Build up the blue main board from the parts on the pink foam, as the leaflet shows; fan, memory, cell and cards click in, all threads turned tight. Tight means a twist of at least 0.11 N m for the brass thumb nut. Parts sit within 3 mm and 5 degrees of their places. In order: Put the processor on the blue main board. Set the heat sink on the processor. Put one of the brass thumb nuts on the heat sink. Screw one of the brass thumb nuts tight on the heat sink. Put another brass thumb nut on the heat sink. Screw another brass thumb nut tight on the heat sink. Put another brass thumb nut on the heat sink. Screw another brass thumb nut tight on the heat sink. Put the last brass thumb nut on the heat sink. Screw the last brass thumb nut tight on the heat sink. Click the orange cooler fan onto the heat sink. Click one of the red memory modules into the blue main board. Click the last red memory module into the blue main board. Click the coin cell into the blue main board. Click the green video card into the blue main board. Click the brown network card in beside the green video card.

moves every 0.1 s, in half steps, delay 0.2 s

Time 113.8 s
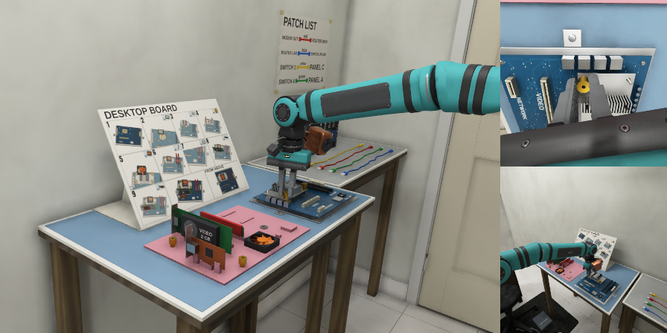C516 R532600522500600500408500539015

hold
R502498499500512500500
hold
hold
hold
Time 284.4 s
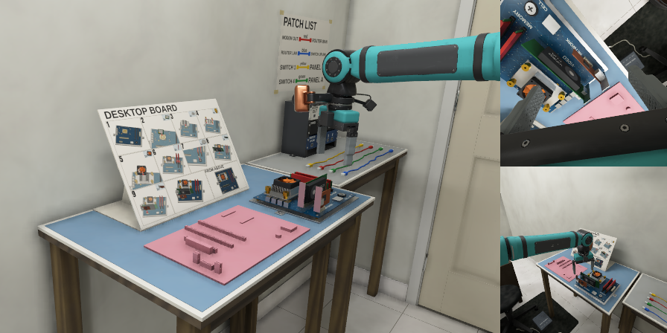C516 R561567515500600500528500404110

R528448515500610500500
R524456513502594500500
R519466509502570499500
R513476505502548499500
R508486502500528500500
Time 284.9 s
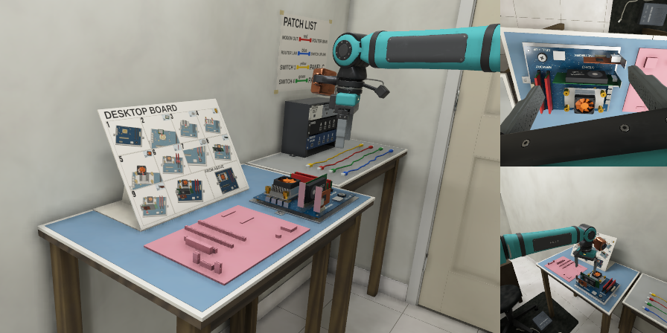C516 R566559518499600499461499408110

hold
hold
hold
hold
hold
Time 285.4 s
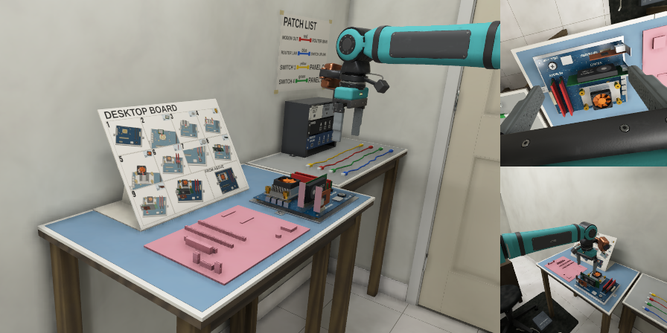C516 R568556519499600500442500419110

hold
hold
R499498496
hold
hold
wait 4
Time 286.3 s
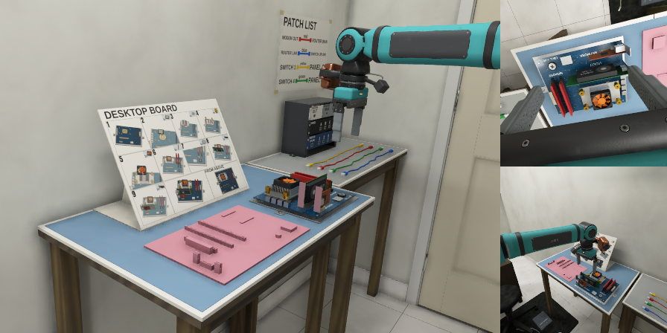C516 R567556519499600500442500419110

hold
hold
hold
hold
hold
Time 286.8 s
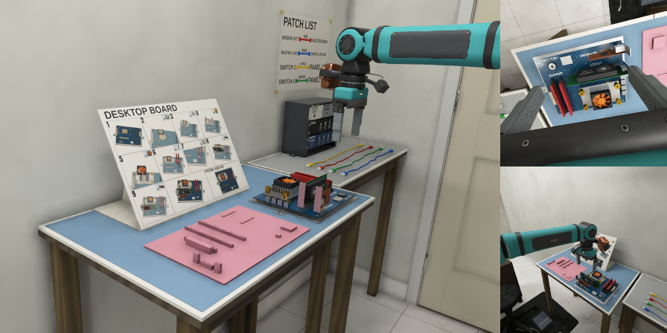C516 R567556519499600500442500419110

done
